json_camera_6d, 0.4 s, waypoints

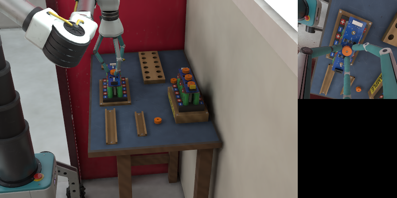R -129 -107 1460, 1 84 55, 100 3 -6, 29, tips 0 -21 200, 18 10 199, -19 10 200. Camera 804, -1 -84 -55
{"arm": {"position": [-0.129, -0.107, 1.460], "rotation": [0.063, -0.548, 0.834, 0.998, 0.028, -0.057], "gripper": 0.029, "thumb": [0.000, -0.021, 0.200], "index": [0.018, 0.010, 0.199], "middle": [-0.019, 0.010, 0.200]}}

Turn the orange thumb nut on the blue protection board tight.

{"arm": {"position": [-0.130, -0.107, 1.460], "rotation": [-0.855, -0.283, 0.435, 0.519, -0.470, 0.714], "gripper": 0.031, "thumb": [0.000, -0.022, 0.200], "index": [0.018, 0.010, 0.199], "middle": [-0.020, 0.010, 0.200]}}
